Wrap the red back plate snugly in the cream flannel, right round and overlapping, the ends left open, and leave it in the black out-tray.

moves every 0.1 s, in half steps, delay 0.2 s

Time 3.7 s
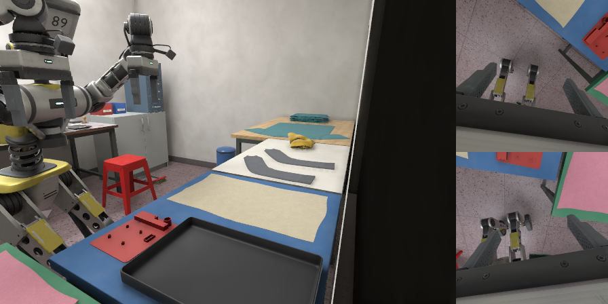C515 R407515373500600500486500401110e345479342 L437510440500600500486500401110e409468506

hold
B504500499
B515500496
B530500492
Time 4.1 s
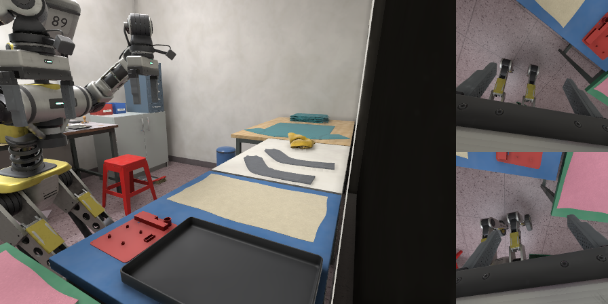C515 R407515373500600500486500401110e344479342 L437510440500600500486500401110e409468506

B544500488
B554499485
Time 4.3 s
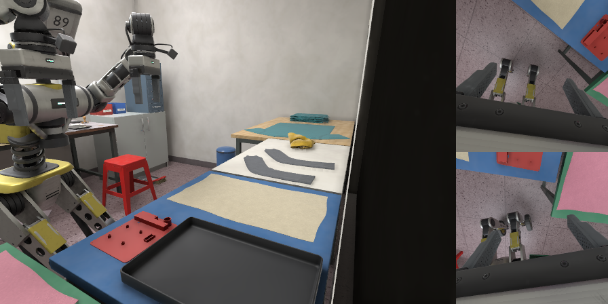C515 R411515372500600500485500401110e349479341 L442509438500600500485500401110e416468504

B560499483
B560499483
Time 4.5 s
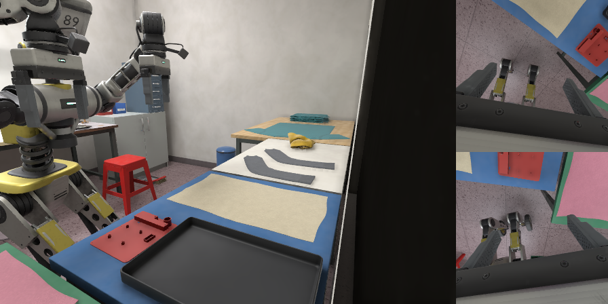C515 R418515369500600500483500401110e353479340 L450510435500600500484500401110e421468503

B556499485
B548499487
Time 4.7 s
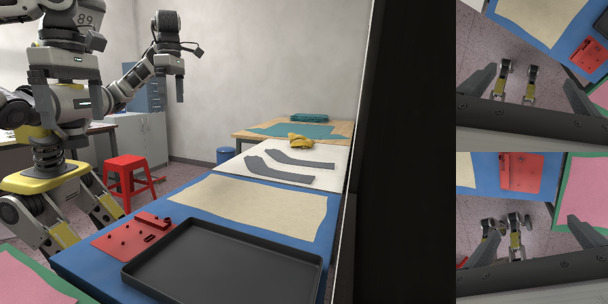C515 R431516364500600500480500402110e367479336 L465510429500600500480500402110e442468496

B536500490
B522500494
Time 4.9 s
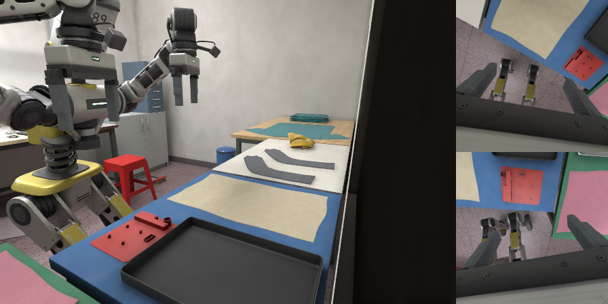C515 R438516361500600500479500402110e372479335 L473510426500600500479500402110e448468494

B510500495
B512500486
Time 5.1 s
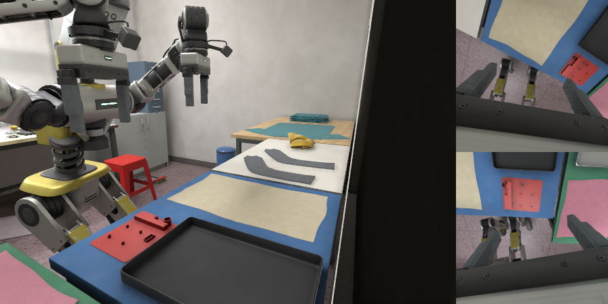C515 R445516358500600500477500403110e379479333 L480510422500600500477500403110e459468490

B526499470
R502502498 L504502498 B542498455
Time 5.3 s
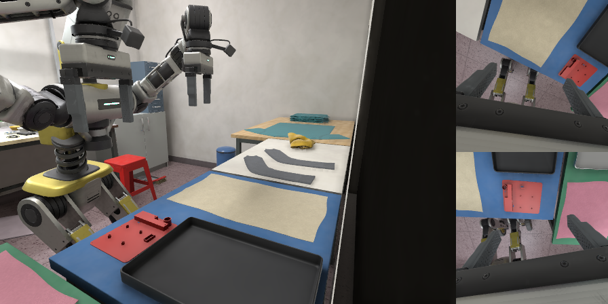C515 R444515357500600500476500403110e379479332 L481509420500600500476500403110e461468488

L506504495 B548498449
B544498453
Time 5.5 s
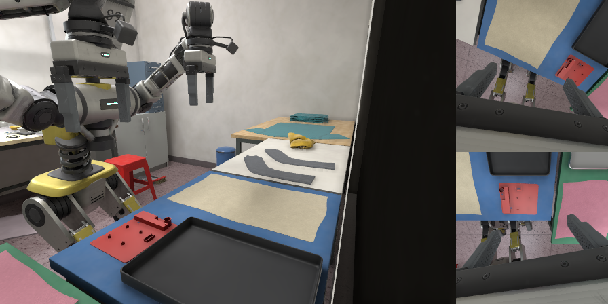C515 R445515353500600500471500404110e379479331 L484509415500600500472500404110e465468485

B532499466
B514500484
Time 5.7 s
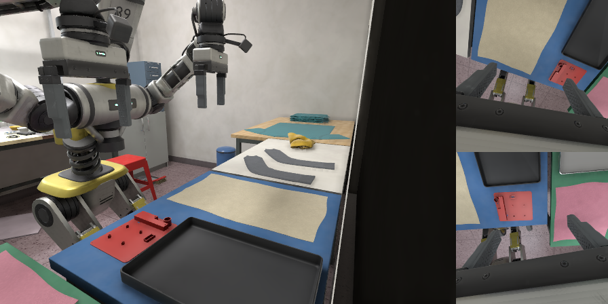C515 R447516345500600500464500407110e379479328 L492510403500600500464500407110e477468475

R500498502 L498498504
hold
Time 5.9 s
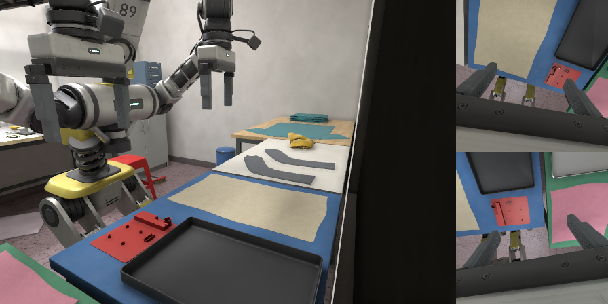C515 R448516340500600500460500408110e379479326 L495510396500600500460500408110e485468468

hold
hold
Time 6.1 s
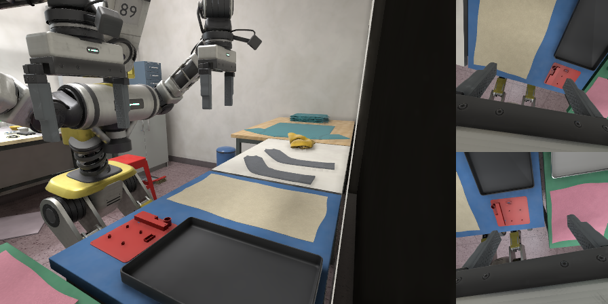C515 R448515340500600500460500408110e379479326 L494510397500600500460500408110e486468467

hold
L500500500
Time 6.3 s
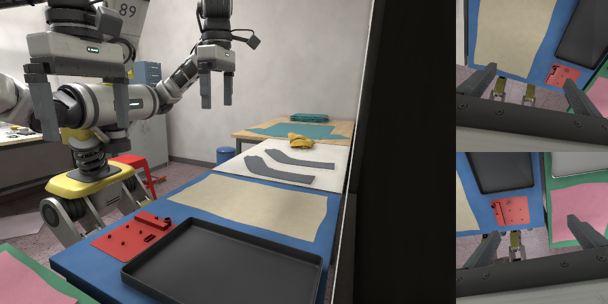C515 R448515340500600500460500408110e379479327 L494510397500600500460500408110e486468467

hold
hold
hold
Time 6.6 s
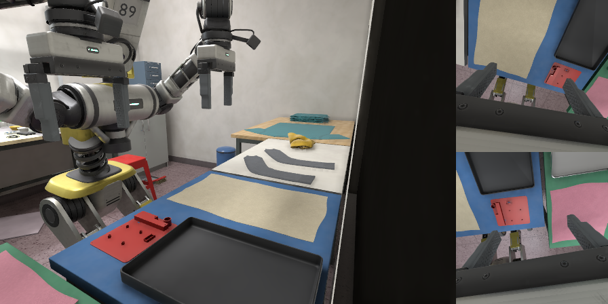C515 R448515340500600500460500408110e379479327 L494510397500600500460500408110e486468467

R502520520500502500460e505512493 L501514528500500500460
R502540540500504500460e509518491 L504530556500500500460
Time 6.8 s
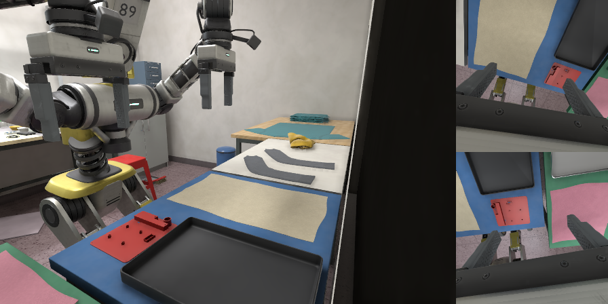C515 R448515340500600500460500408110e379479327 L494510397500600500460500408110e486468467

R504558558500506500460e511514493 L508542580500502500460
R505566566500506500480e516502498 L507548590500502500465
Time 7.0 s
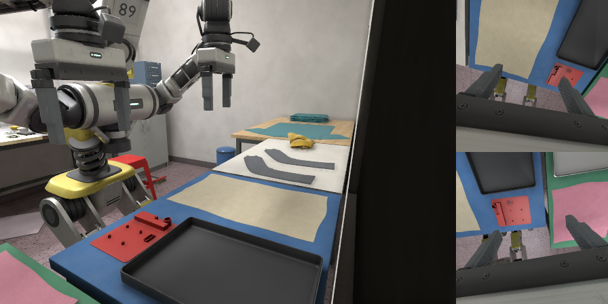C515 R448520344500600500459500409074e380481326 L495513402500600500460500408070e489468474

R505570570500506500500e526504497 L506550596
R505570570500506500500e534508494 L506550596
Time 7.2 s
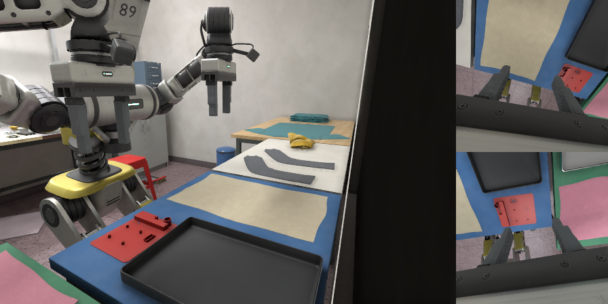C515 R449525349500600500457500410054e381482325 L495517409500600500459500409055e490468478

R505570570502506500500e540502498 L506550596500502502500
R505570570502506500500e547492503 L506550596
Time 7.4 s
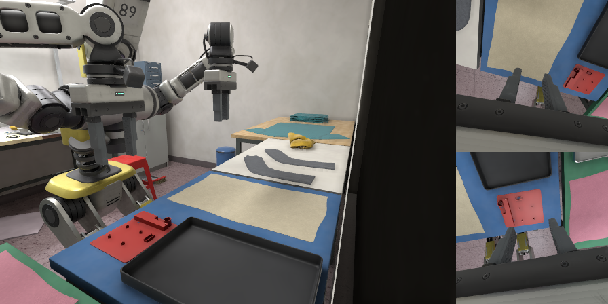C515 R449532357500600499455499411054e384482325 L496522420500600500460500409035e493470489

R505572568500506500500e555488508 L506552596502502500500
R505574566500506500500e561490510 L508552594502502500500
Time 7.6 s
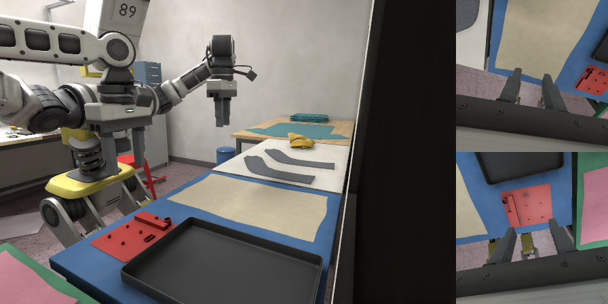C515 R450540364500600500453500412054e388482325 L497527430500600499459499409035e495472500

R504578556502506500500e564498511 L508550594
R504582542e561508510 L506550596500502500500
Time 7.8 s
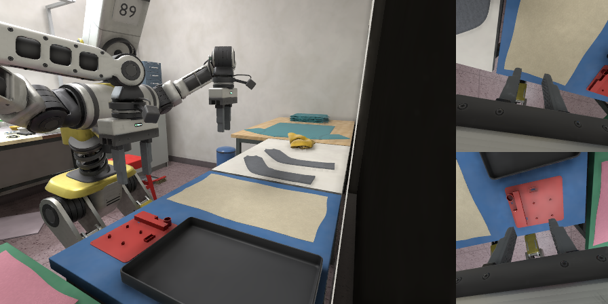C515 R450548372500600499451499413054e394480326 L497533440500600500458500409035e496475510

R502576522e546524501 L506550596
R501560508e527540491 L506550594
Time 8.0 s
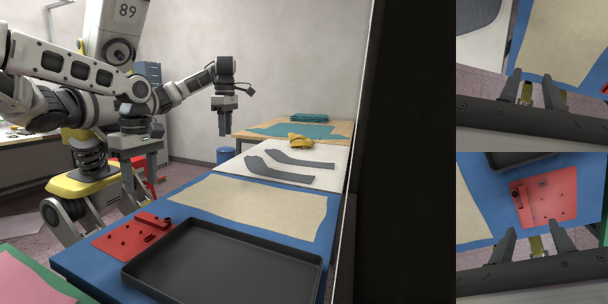C515 R451556377499600500449500414054e401480327 L498538450500600500458500409035e495480520

R500534500e511532491 L506550594502502500500
R500512498e502514496 L506548592
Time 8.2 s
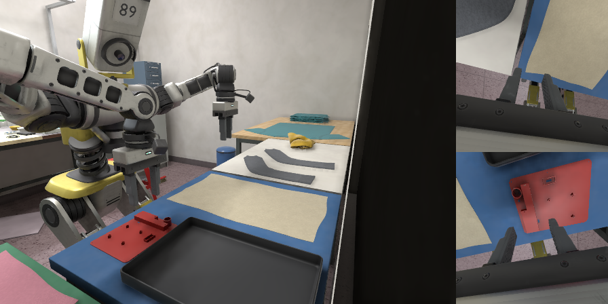C515 R451566379499600500449500414054e408485327 L499545463500600499457499410035e490487535

L506542580
L504534562
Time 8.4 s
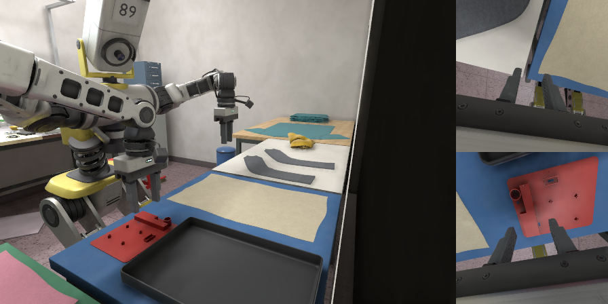C515 R451567379500600500449500414054e409486327 L499549470500600500457500410035e488490540

L502518536
hold
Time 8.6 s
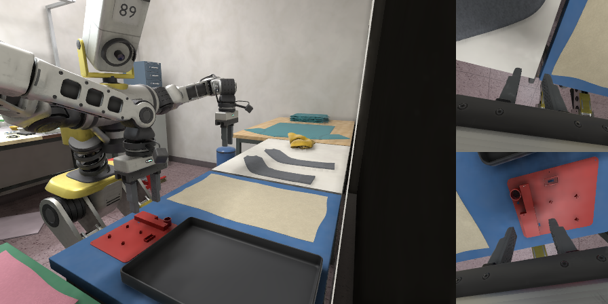C515 R451567379500600500449500414054e408486326 L500554480500600500456500410035e481498550

L502500500
L502500498
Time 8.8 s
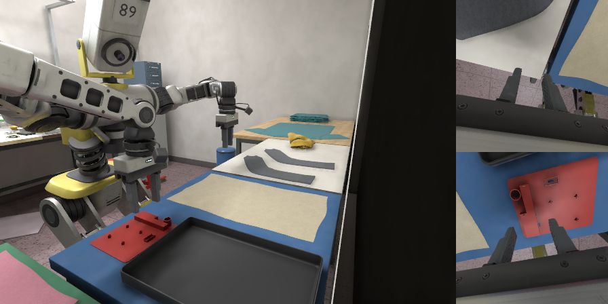C515 R451567379500600500449500414054e408486326 L500555482500600500457500410035e480499551

hold
hold
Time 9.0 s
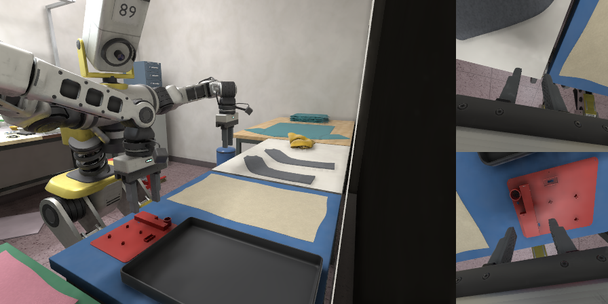C515 R451567379500600500449500414054e408486326 L500555481500600500457500410035e480499551

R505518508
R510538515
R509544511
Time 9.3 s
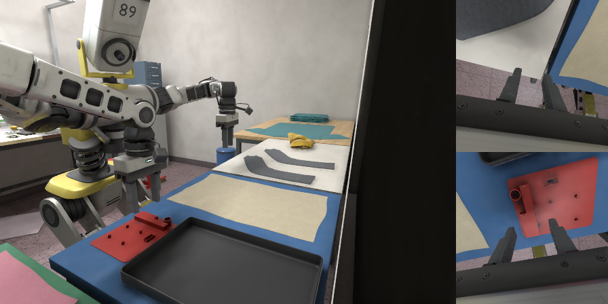C515 R451567379500600500449500414054e410487327 L500555481500600500457500410035e480499551

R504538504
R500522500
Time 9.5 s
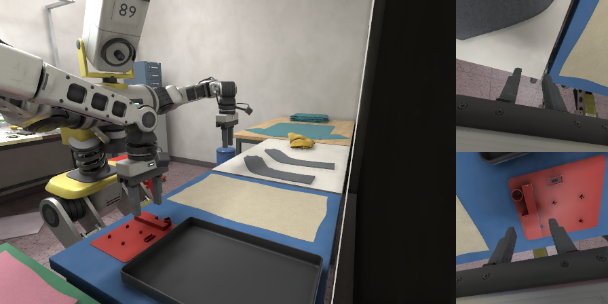C515 R452571380500600500449500414054e412488327 L500555481500600500457500410035e480499551

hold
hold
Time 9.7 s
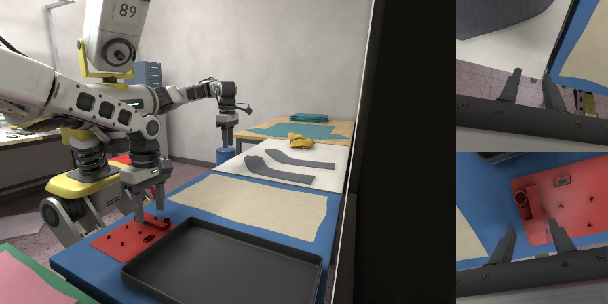C515 R452576381499600500449500414054e415490328 L500555481500600500457500410035e480499551

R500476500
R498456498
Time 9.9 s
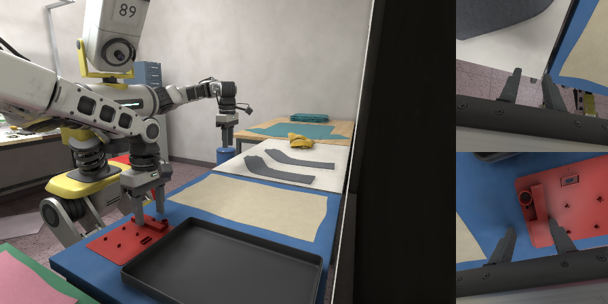C515 R452576381500600500449500414054e415490328 L500555481500600500457500410035e480499551

R493454491
R488468483
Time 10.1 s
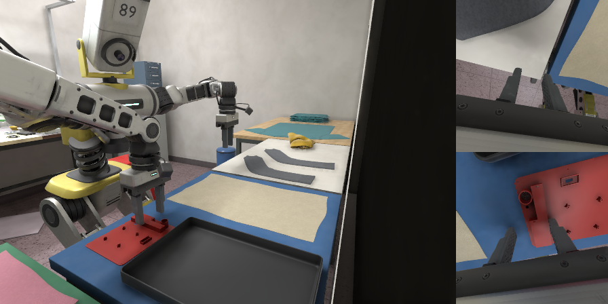C515 R452574381500600500449500414054e414489327 L500555481500600500457500410035e480499551

R490484485
hold
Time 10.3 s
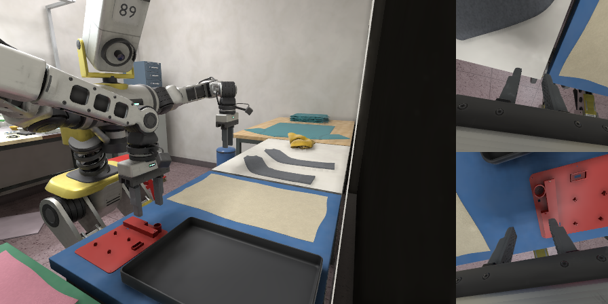C515 R452569380500600500449500414054e411488327 L500555481500600500457500410035e480499551

hold
hold
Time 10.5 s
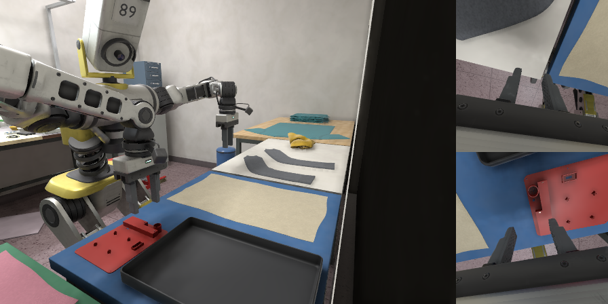C515 R450567378500600500449500414054e407487326 L500555481500600500457500410035e480499551

R490514483
R481530468e464536480
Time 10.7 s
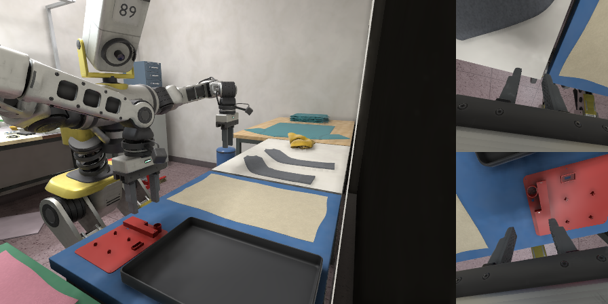C515 R450567378500600500449500414054e407487326 L500555481500600500457500410035e480499551

R483542474e474542481
R493542489e497536490
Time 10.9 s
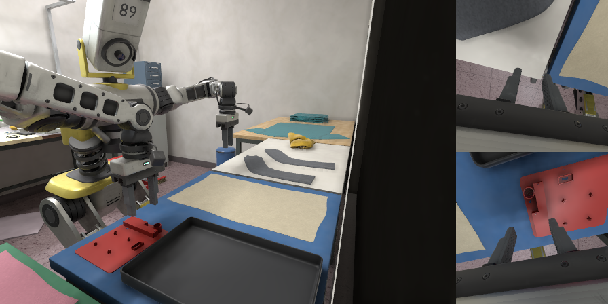C515 R449569376500600500449500414054e406488325 L500555481500600500457500410035e480499551

R500528498e506522495
hold
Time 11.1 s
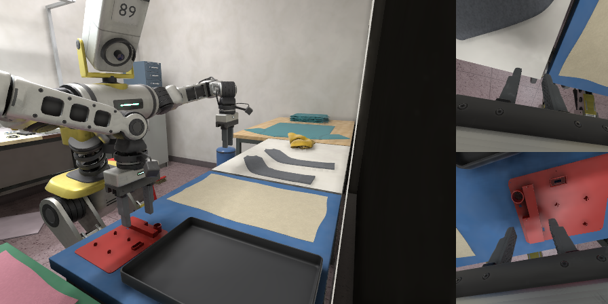C515 R447574374500600500449500414054e403493323 L500555481500600500457500410035e480499551

hold
hold
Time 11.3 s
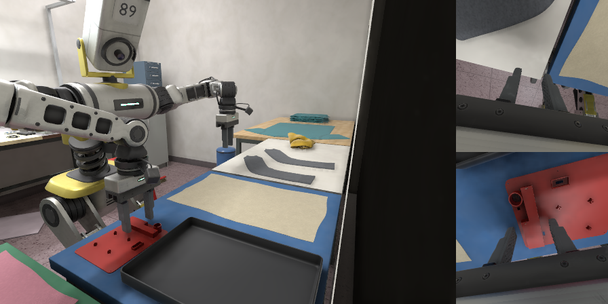C515 R448576373500600500449500414054e403496322 L500555481500600500457500410035e480499551

R500500502500500500460
R502500504500500500460
R502500504500500500460
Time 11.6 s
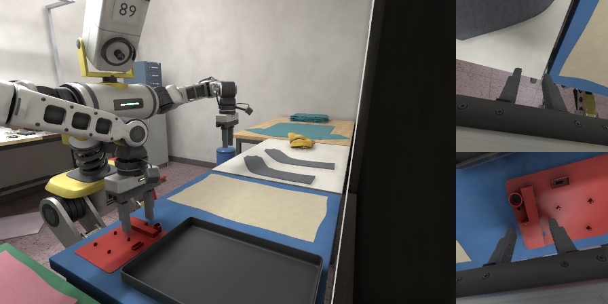C515 R448576373500600500449500414054e403496322 L500555481500600500457500410035e480499551

hold
R500500502
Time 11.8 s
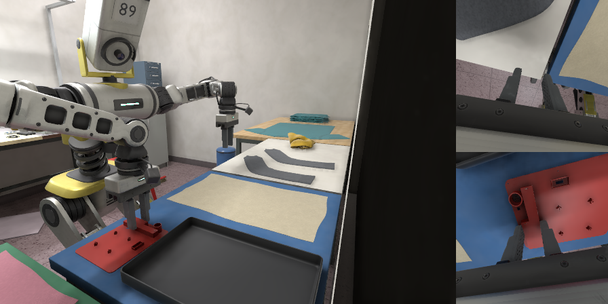C515 R448576374500600500449500414027e404496322 L500555481500600500457500410035e480499551

R502500504
hold
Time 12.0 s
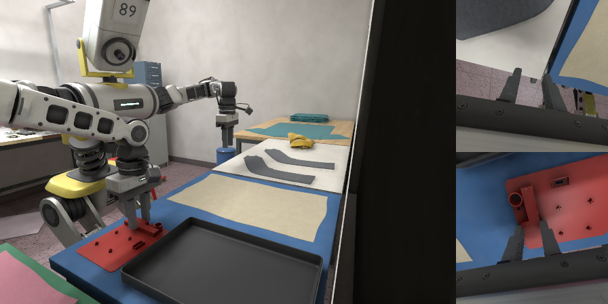C515 R448576374500600500449500414027e404496323 L500555481500600500457500410035e480499551

R502494502
R507470505
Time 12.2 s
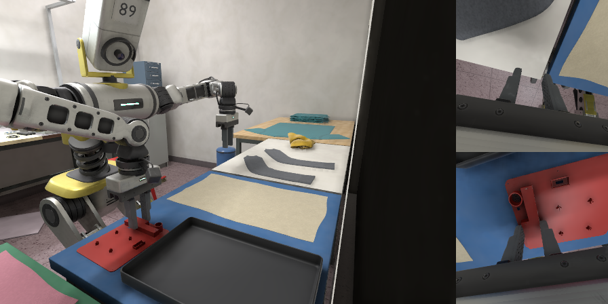C515 R448576375500600500449500414027e405496323 L500555481500600500457500410035e480499551

R515446512
R539444528
